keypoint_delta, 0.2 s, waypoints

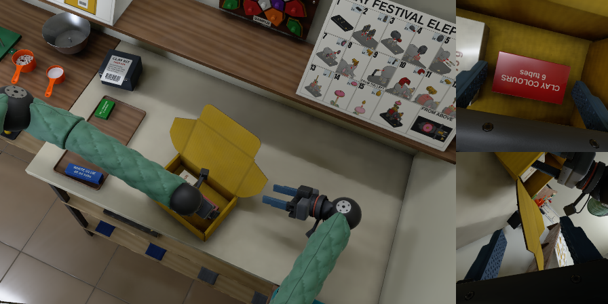R 212 1114 446, -85 36 39, -53 -52 -67, 66. L 15 1245 462, 23 93 29, 78 0 -62, 103. Camera 1281, 7 89 46, 100 -8 0

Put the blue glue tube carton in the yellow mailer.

R500500500 L495453498
